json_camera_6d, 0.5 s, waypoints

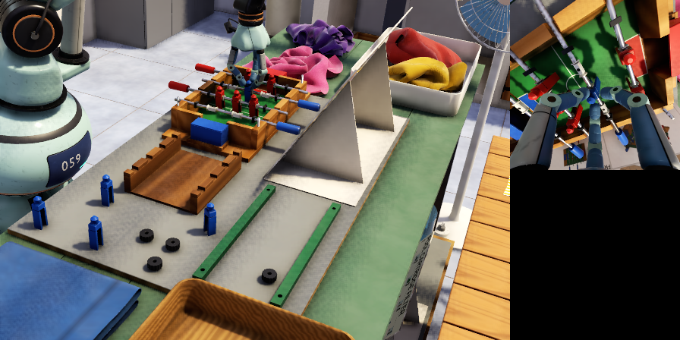R -12 -226 1582, -1 86 52, 99 -7 14, 20, tips 0 -18 147, 16 9 146, -16 9 147. Base. Camera 726, 6 -85 -52
{"arm": {"position": [-0.012, -0.226, 1.582], "rotation": [-0.159, -0.512, 0.844, 0.987, -0.071, 0.142], "gripper": 0.020, "thumb": [0.000, -0.018, 0.147], "index": [0.016, 0.009, 0.146], "middle": [-0.016, 0.009, 0.147]}, "base": [0.000, 0.000, 0.000]}

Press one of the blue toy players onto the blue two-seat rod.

{"arm": {"position": [-0.014, -0.239, 1.552], "rotation": [-0.111, -0.520, 0.847, 0.994, -0.047, 0.101], "gripper": 0.024, "thumb": [0.000, -0.021, 0.146], "index": [0.017, 0.010, 0.147], "middle": [-0.018, 0.010, 0.147]}, "base": [0.000, 0.000, 0.000]}
